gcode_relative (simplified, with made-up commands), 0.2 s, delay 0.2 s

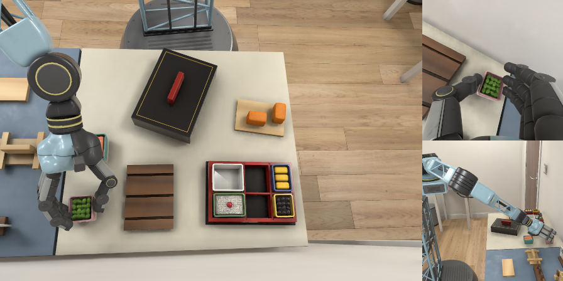R 842 -299 51, 78 -7 -62, 18 -93 33, 42, tips 0 -34 176, 30 32 178, 0 32 178, -30 33 178. Camera 939 -83 703, -31 12 -94, 16 98 7

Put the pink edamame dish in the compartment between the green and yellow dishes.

G91 G1 X0.2 Y-0.1 Z3.5 A0.0 B0.0 C0.0 S36.1
M100 (ring) 0.0 -1.2 0.5
